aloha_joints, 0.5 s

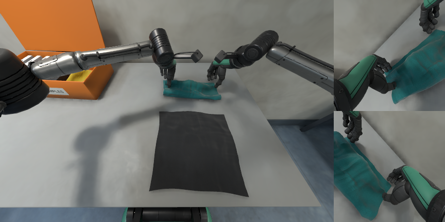R joints 85 57 -68 101 63 -65 30, 619 -218 34, -1 0 -100, 97 24 -1, 40, tips 15 19 124, 21 74 125, 4 74 125, -13 74 121, -28 77 109. L joints 102 23 -89 91 55 -72 63, 616 -15 37, 0 1 -100, -99 17 0, 40, tips 15 -19 124, 21 -74 125, 4 -74 126, -13 -75 121, -27 -77 109. Torso joints 142. Base. Head 0 38. Camera 198 0 368, 60 0 -80, 0 -100 0
[1.788, 0.400, -1.553, 1.586, 0.954, -1.257, 1.106, 0.42, 0.015, -0.019, 0.124, 0.021, -0.074, 0.125, 0.004, -0.074, 0.126, -0.013, -0.075, 0.121, -0.027, -0.077, 0.109, 1.487, 0.998, -1.187, 1.769, 1.096, -1.129, 0.528, 0.42, 0.015, 0.019, 0.124, 0.021, 0.074, 0.125, 0.004, 0.074, 0.125, -0.013, 0.074, 0.121, -0.028, 0.077, 0.109, 0.142, 0.000, 0.000, 0.000, -0.001, 0.665]

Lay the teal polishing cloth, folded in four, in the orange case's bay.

[1.857, 0.411, -1.501, 1.588, 1.048, -1.292, 1.010, 0.43, 0.015, -0.019, 0.125, 0.021, -0.075, 0.126, 0.004, -0.074, 0.126, -0.013, -0.075, 0.122, -0.028, -0.077, 0.109, 1.521, 0.996, -1.163, 1.769, 1.133, -1.174, 0.506, 0.43, 0.015, 0.018, 0.124, 0.021, 0.075, 0.125, 0.004, 0.075, 0.125, -0.013, 0.075, 0.121, -0.028, 0.078, 0.109, 0.142, 0.000, 0.000, 0.000, 0.001, 0.665]
